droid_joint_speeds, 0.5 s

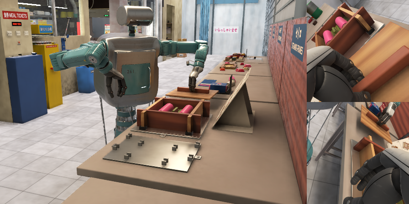R joints 88 59 -68 85 118 -91 -74, 492 -303 147, 0 0 -100, -19 98 0, 24, tips 15 27 124, 21 66 125, 4 66 125. L joints 93 90 -92 136 91 -47 -13, 375 268 89, 1 0 -100, -56 83 0, 12, tips 16 -33 123, 22 -60 125, 4 -61 125. Torso joints 232. Base. Camera 1740 -884 456, -82 52 -25, 54 84 0

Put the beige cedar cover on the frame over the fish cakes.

[0.00, 0.00, 0.00, 0.00, 0.00, 0.00, 0.00, 0.75, 0.000, 0.000, 0.000, 0.000, 0.000, 0.000, 0.000, 0.000, 0.000, 0.35, -0.59, -0.04, -0.04, -0.70, -0.34, 1.57, 1.00, 0.000, 0.000, 0.000, 0.000, 0.000, 0.000, 0.000, 0.000, 0.000, 0.001, 0.000, 0.000, 0.000]
